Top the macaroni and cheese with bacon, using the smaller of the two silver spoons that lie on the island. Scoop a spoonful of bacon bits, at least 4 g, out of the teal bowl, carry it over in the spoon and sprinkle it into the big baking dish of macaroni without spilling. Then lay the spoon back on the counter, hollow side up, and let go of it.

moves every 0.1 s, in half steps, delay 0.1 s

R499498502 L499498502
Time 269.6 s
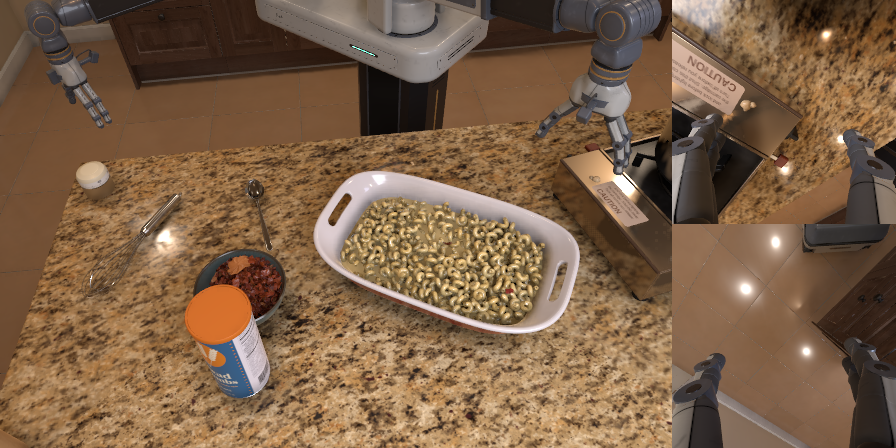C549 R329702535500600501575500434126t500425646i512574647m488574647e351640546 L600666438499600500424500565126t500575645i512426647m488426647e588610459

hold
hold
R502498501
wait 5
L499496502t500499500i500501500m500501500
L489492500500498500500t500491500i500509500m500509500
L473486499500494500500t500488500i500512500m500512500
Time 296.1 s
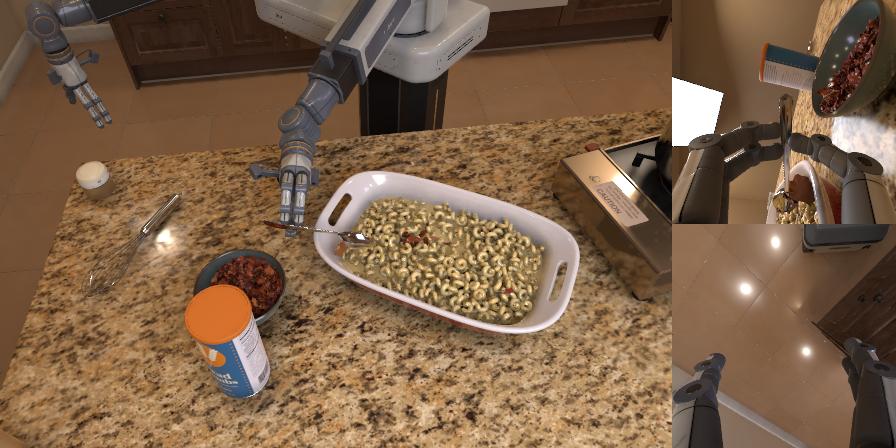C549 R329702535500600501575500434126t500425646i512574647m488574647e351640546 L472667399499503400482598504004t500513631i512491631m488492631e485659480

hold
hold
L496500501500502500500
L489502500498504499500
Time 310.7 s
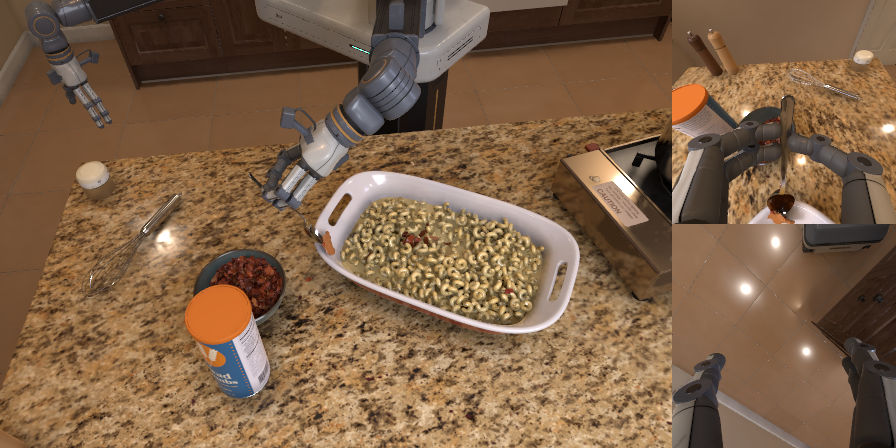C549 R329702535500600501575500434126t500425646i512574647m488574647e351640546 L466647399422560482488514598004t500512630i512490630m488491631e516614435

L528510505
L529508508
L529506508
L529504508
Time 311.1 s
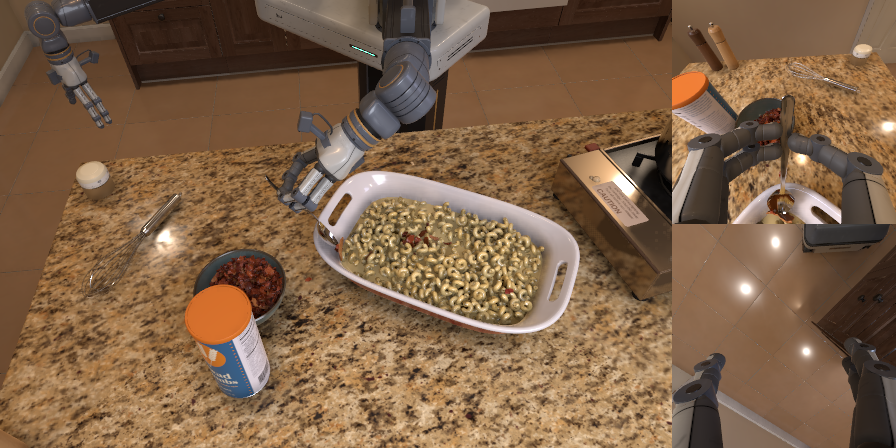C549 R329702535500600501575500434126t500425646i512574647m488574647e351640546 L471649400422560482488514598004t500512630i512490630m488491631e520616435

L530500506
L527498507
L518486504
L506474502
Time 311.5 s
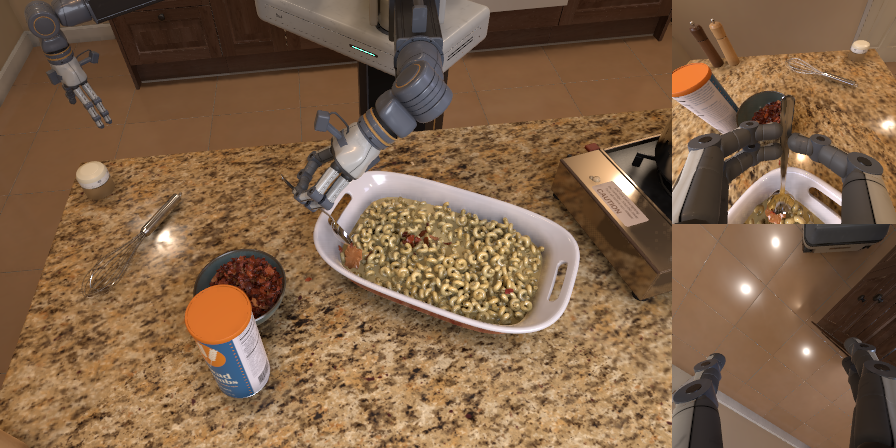C549 R329702535500600501575500434126t500425646i512574647m488574647e351640546 L477650401422560482488514598004t500512630i512490630m488491631e525617437

L494460500
L487454500
L489458500
L494468500
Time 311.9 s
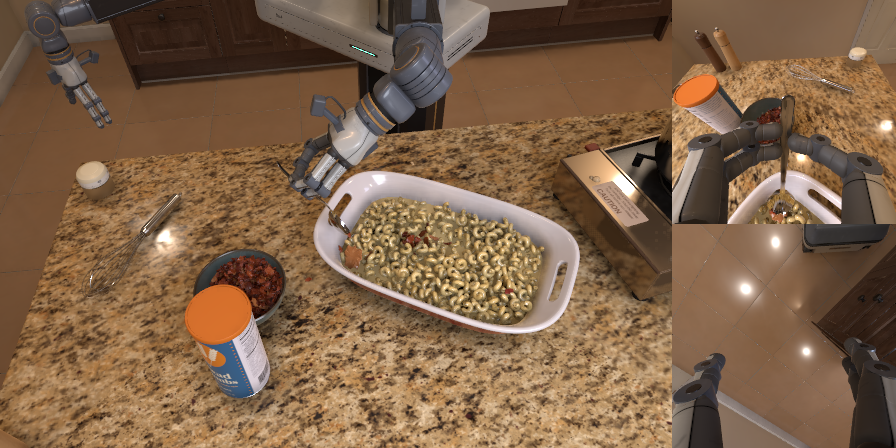C549 R329702535500600501575500434126t500425646i512574647m488574647e351640546 L475642401423561482488515598004t500512630i512490630m488491631e524611436

L497482501
hold
hold
hold
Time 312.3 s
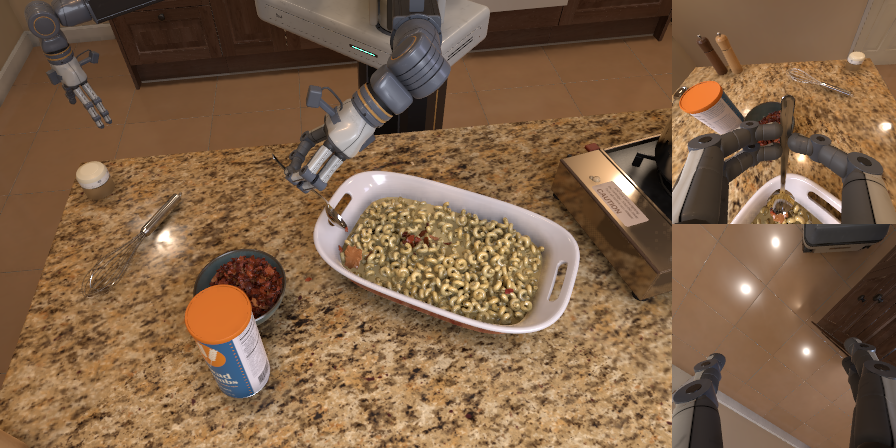C549 R329702535500600501575500434126t500425646i512574647m488574647e351640546 L474639401423561482488514598004t500512630i512490630m488491631e523608436

L501498503
L494500511499496497500
L487504519500488494500
L479506531500478487500
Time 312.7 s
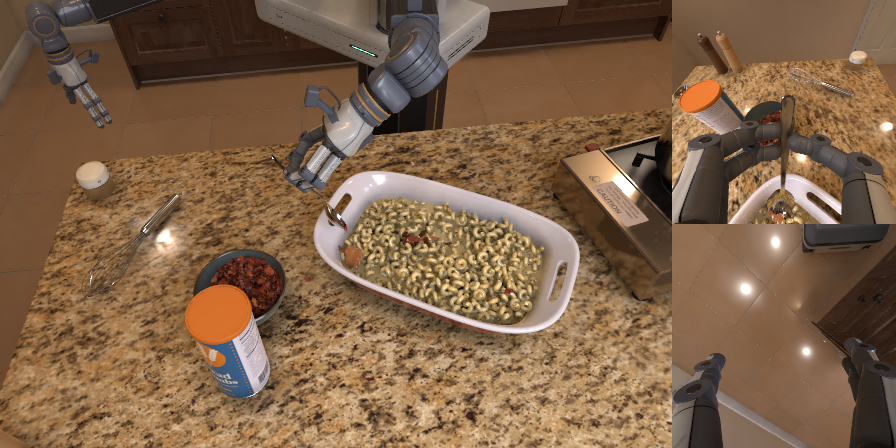C549 R329702535500600501575500434126t500425646i512574647m488574647e351640546 L474640402424562480487515598004t500512630i512490630m488491631e523608437

L472506539502470482500
L468506542505464479500
L472502537507460475500
L476500532509456475500
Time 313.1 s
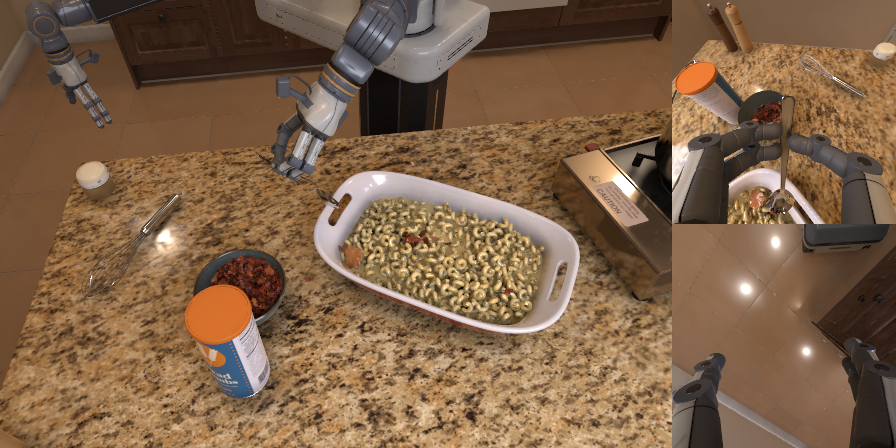C549 R329702535500600501575500434126t500425646i512574647m488574647e351640546 L467643410442574465463515592004t500512630i512490630m488491631e508605455

L478496526512454477500
L481494523514454477500
L483492519516454478500
L483496519519454481500
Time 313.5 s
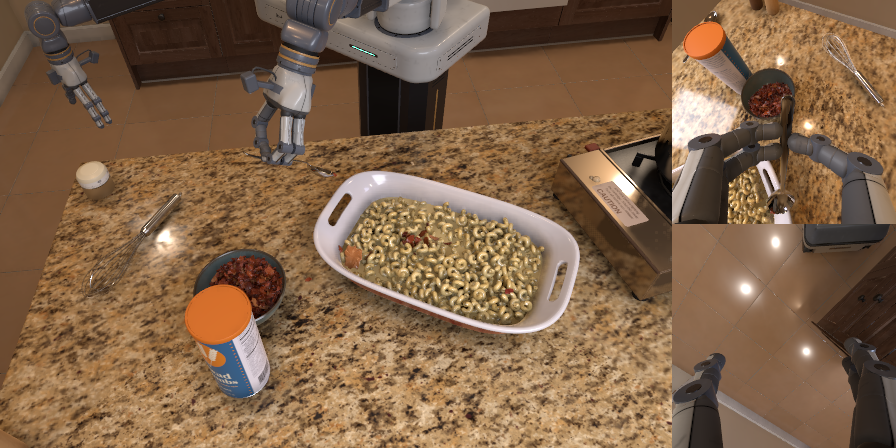C549 R329702535500600501575500434126t500425646i512574647m488574647e351640546 L463643414469585458437515576004t500512630i512491630m488491631e491599462

L483498519520454484500
L485504518522454486500i500502499m500504498
L485514518524454487500
L484532516527454490500
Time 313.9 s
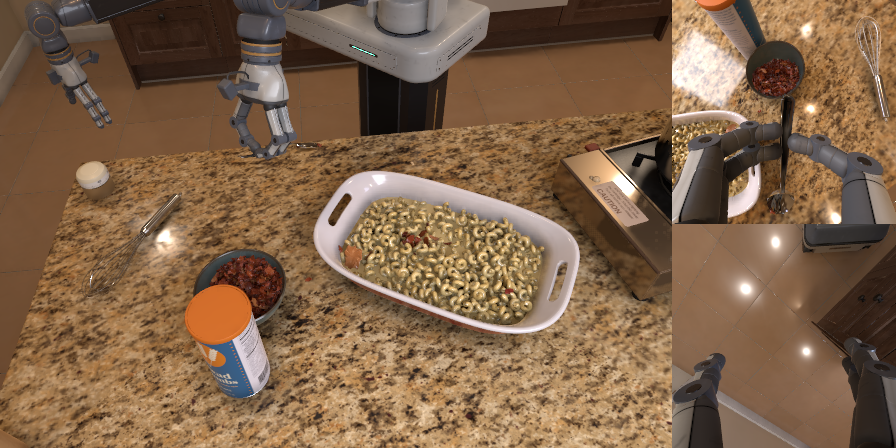C549 R329702535500600501575500434126t500425646i512574647m488574647e351640546 L461644418489593464418512556004t500512630i512490630m488491631e480596460

L484550516525454494500
L488568515527454497500
L488578515526454498500
L488584515525454500500
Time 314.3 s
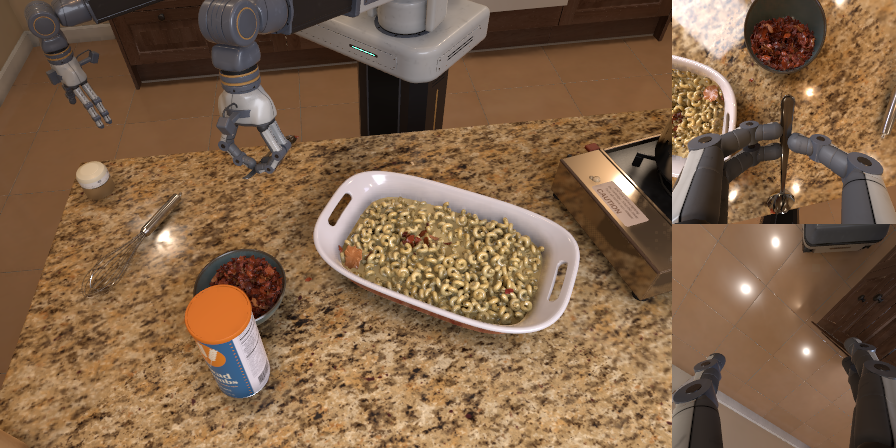C549 R329702535500600501575500434126t500425646i512574647m488574647e351640546 L458656421503598482404508528004t500512630i512490630m488491631e469601454

L488584515527454503500
L491584514526454505500
L492582512523456506500
L493578513520462509500
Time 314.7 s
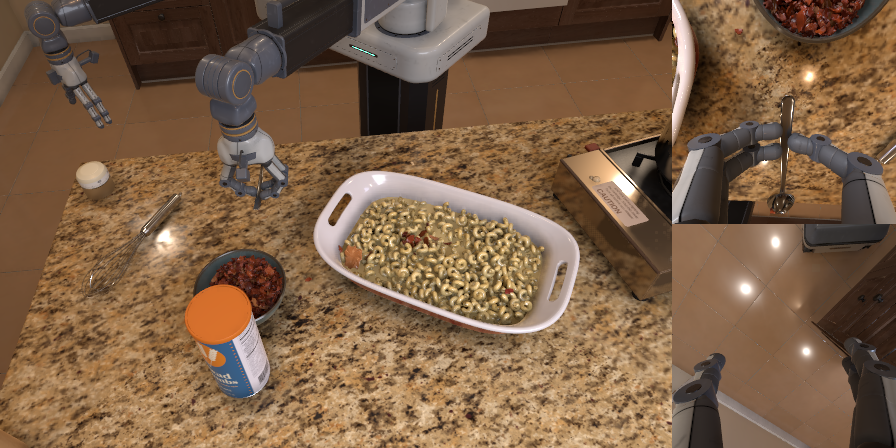C549 R329702535500600501575500434126t500425646i512574647m488574647e351640546 L454677425503600505400503491004t500512630i512490630m488491631e465619443

L496570511516468510500
L497558508511478506500
L498548506507486505500
L501538503
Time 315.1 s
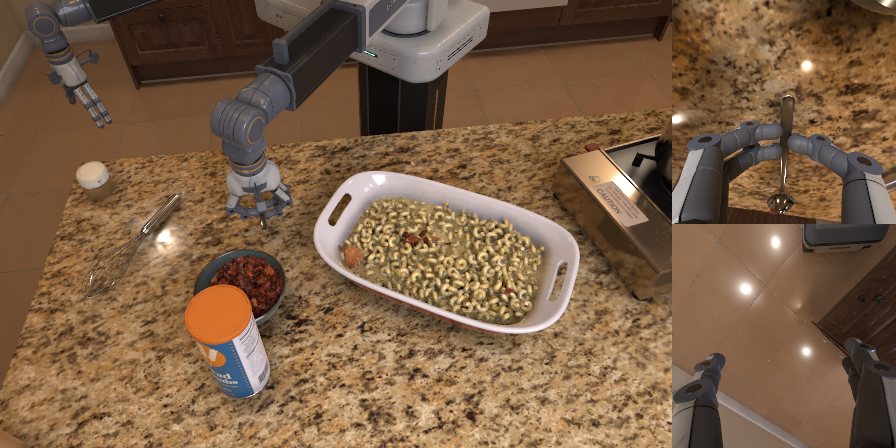C549 R329702535500600501575500434126t500425646i512574647m488574647e351640546 L453691426497599514404500474004t500512630i512490630m488491631e467631440

L502530501
L501522503500500500500
L501514503
L501506503
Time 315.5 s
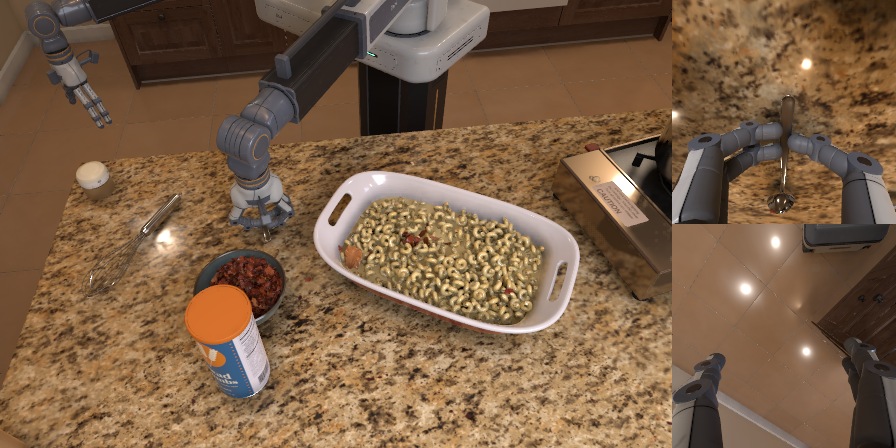C549 R329702535500600501575500434126t500425646i512574647m488574647e351640546 L453697426496599514404500473004t500512630i512490630m488492630e468636440

L502502501
L502502501
hold
hold
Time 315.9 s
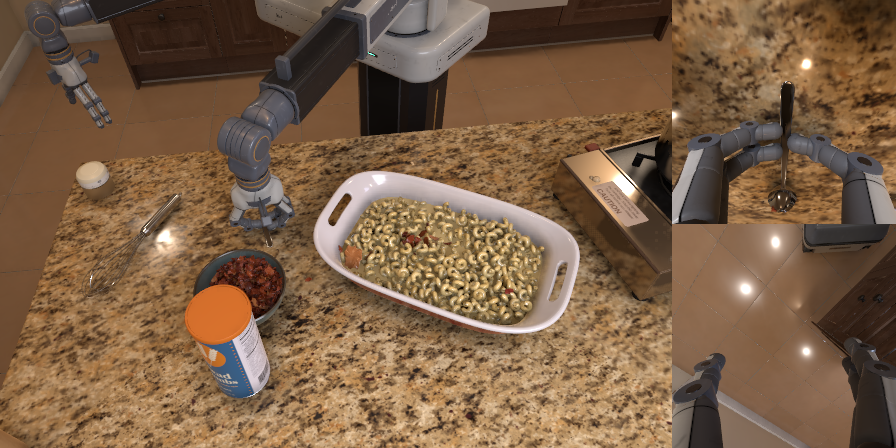C549 R329702535500600501575500434126t500425646i512574647m488574647e351640546 L453697426496599514404500473004t500512629i512490630m488492630e468636440

hold
L501502503t500498499i500501500m500502499
Lt500499500i500501500m500501500
Lt500501500i500499500m500499500
Lt500503500i500497500m500497500
Lt500505500i500495500m500495500
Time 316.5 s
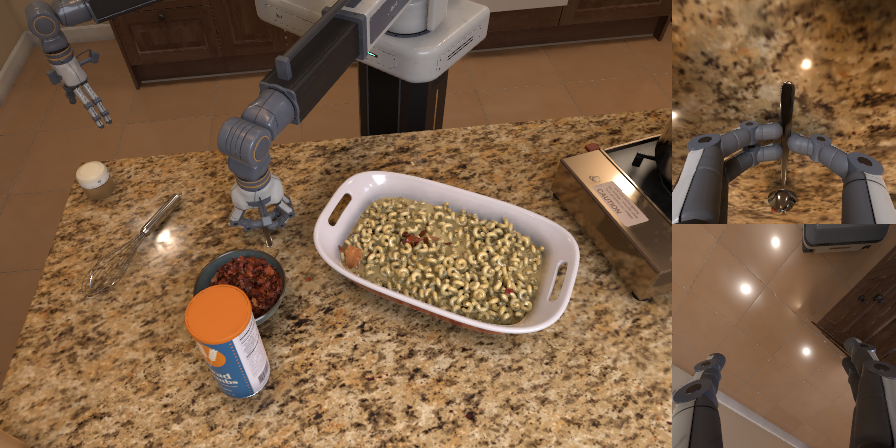C549 R329702535500600501575500434126t500425646i512574647m488574647e351640546 L453697426496599514404500473004t500512629i512490630m488491630e468636440

Lt500509501i500491500m500490500
Lt500515500i500485500m500483500
Lt500519503i500478505m500478505
Lt500518509i500480511m500479511
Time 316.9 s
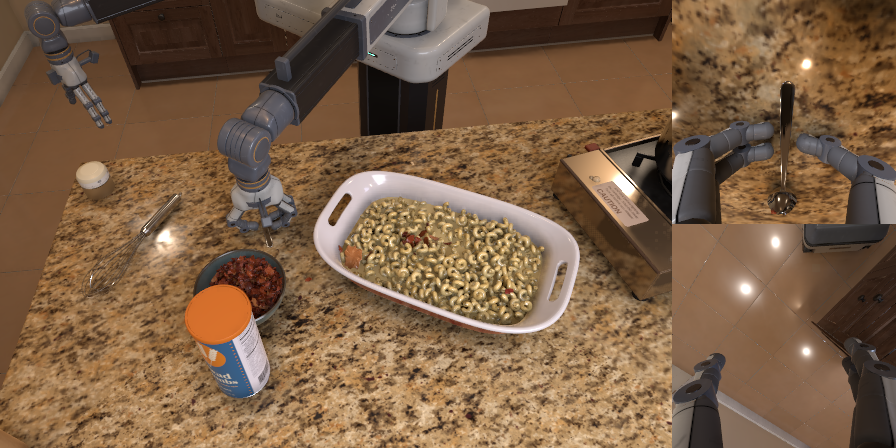C549 R329702535500600501575500434126t500425646i512574647m488574647e351640546 L453698426496599514404500473033t500527630i512477631m488476631e468637440

Lt500515512i500481512m500486510
Lt500511510i500482511m500491507
Lt500510506i500480508m500492505
Li500477507m500496502
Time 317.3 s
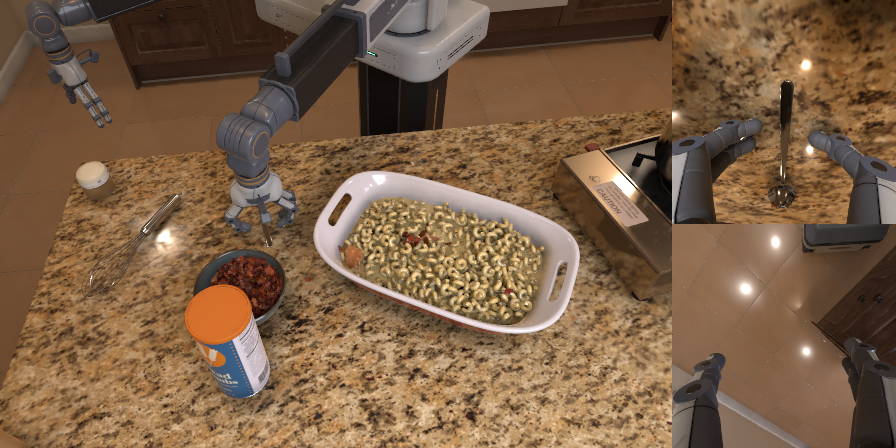C549 R329702535500600501575500434126t500425646i512574647m488574647e351640546 L453695426496599513404500473053t500535639i512470639m488460642e468635440

Lt500509501i500475506
Lt500506499i500474505
Lt500503498i500472505
Lt500499497i500472504
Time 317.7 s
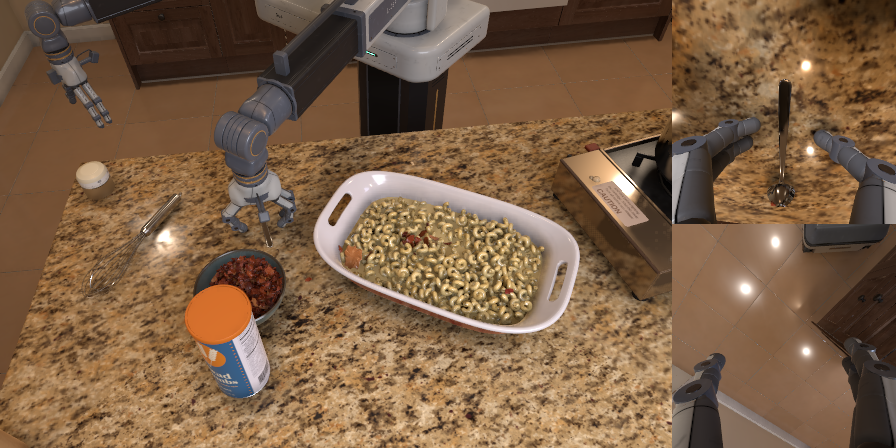C549 R329702535500600501575500434126t500425646i512574647m488574647e351640546 L453695426497599513404501473062t500542639i512467641m488459643e467635440

Lt500499501i500471504
L508520503503498503500t500501503i500471503
Li500470502m500501500
Li500469502
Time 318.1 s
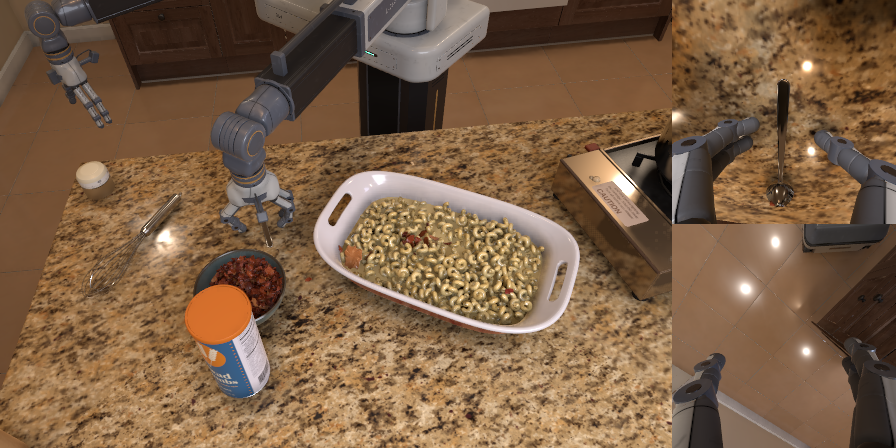C549 R329702535500600501575500434126t500425646i512574647m488574647e351640546 L452695426498599513404501473062t500541641i512466642m488459643e466635440

Li500469501
L509518503i500471501
L509512503t500502501i500471501
L508502503
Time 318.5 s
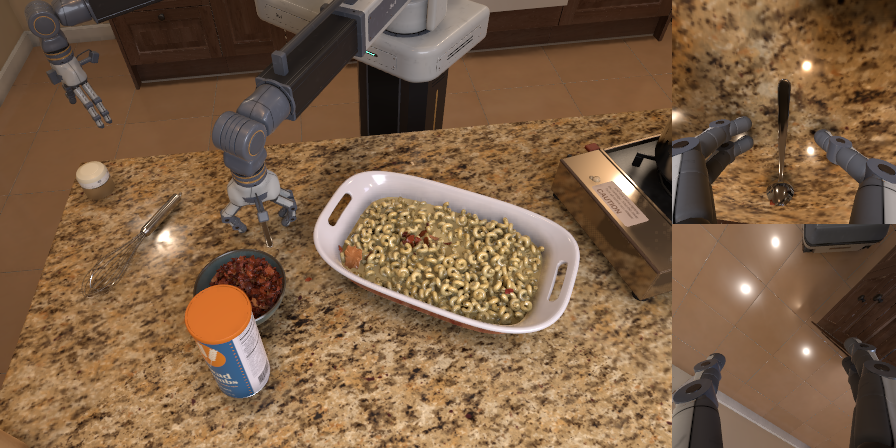C549 R329702535500600501575500434126t500425646i512574647m488574647e351640546 L453695426497599513404501473068t500542641i512453643m488459643e466634440

L506486502i500481500
L504464501i500492500
L503440503t500494499i500507503m500504500
L501428503t500486498i500521504m500509499
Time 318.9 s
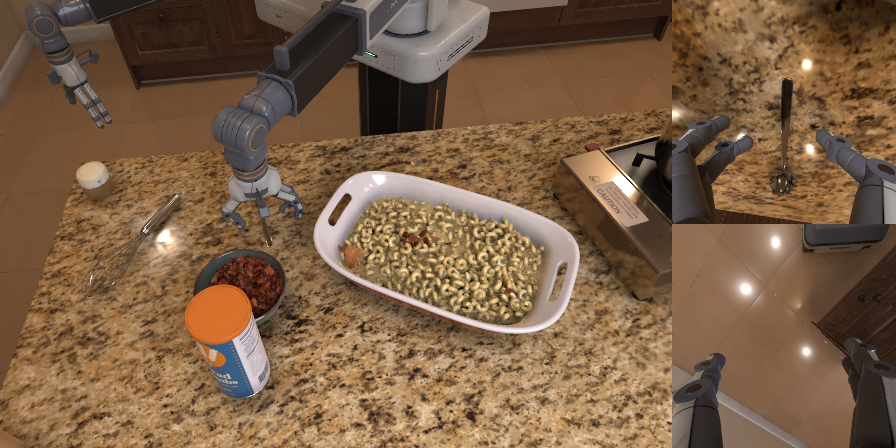C549 R329702535500600501575500434126t500425646i512574647m488574647e351640546 L453688426496599514404500473077t500542642i512436644m488460643e468629440

L502426501t500500499i500514503m500499500
L502434501t500504500i500515500m500497500
L502446501t500504500i500502500m500497500
L502464501t500493499i500506500m500505499
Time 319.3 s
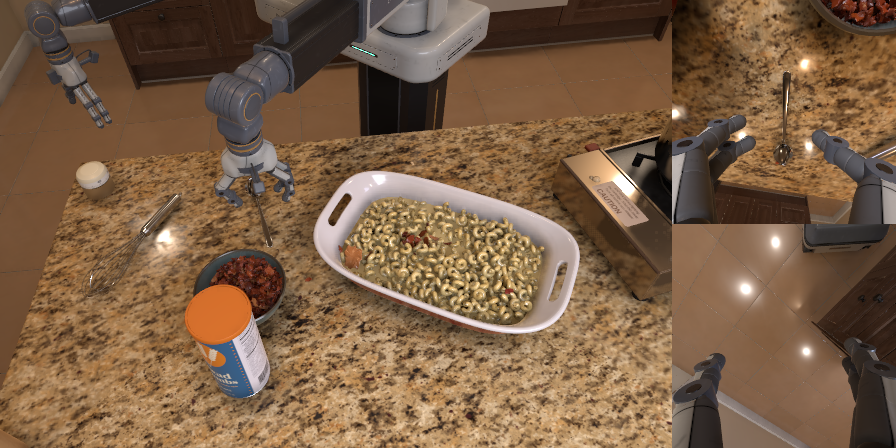C549 R329702535500600501575500434126t500425646i512574647m488574647e351640546 L453675426496599514404500473066t500540641i512454646m488460642e468617440

L502482501t500502500i500505496m500499500
Lt500498500i500508500m500502500
Lt500506501i500503497m500496501
hold
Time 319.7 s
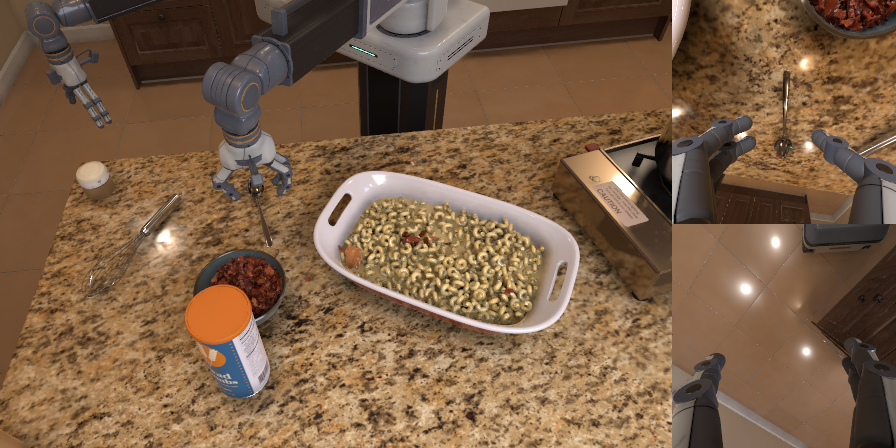C549 R329702535500600501575500434126t500425646i512574647m488574647e351640546 L453672426496599514404500473060t500538641i512459645m488462642e468616439

hold
L501498503
hold
L499500502
hold
L502498501
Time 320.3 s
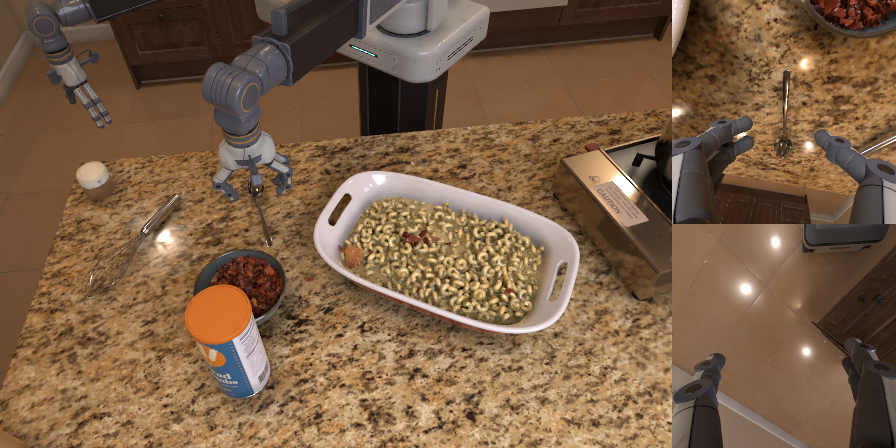C549 R329702535500600501575500434126t500425646i512574647m488574647e351640546 L453673426496599514404500473065t500542642i512459643m488460643e467616439

hold
hold
hold
hold
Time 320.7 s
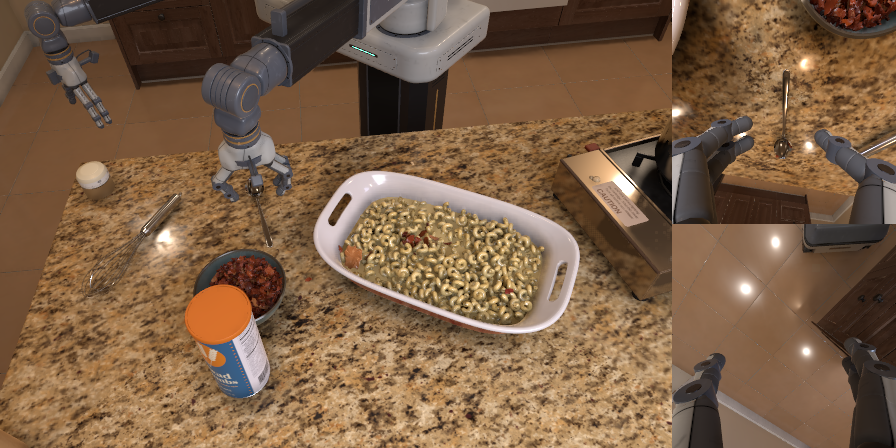C549 R329702535500600501575500434126t500425646i512574647m488574647e351640546 L453673426496599514404500473065t500542641i512459643m488460643e467616439

hold
hold
hold
hold
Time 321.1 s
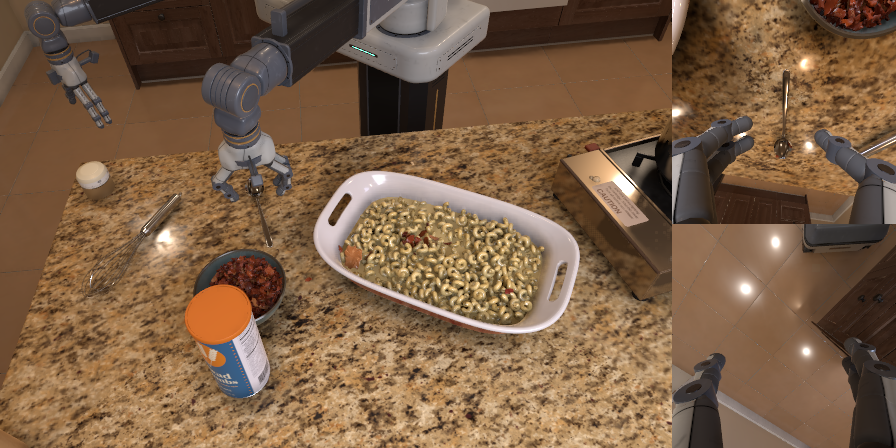C549 R329702535500600501575500434126t500425646i512574647m488574647e351640546 L453673426496599514404500473065t500542642i512459643m488460643e467616439

done
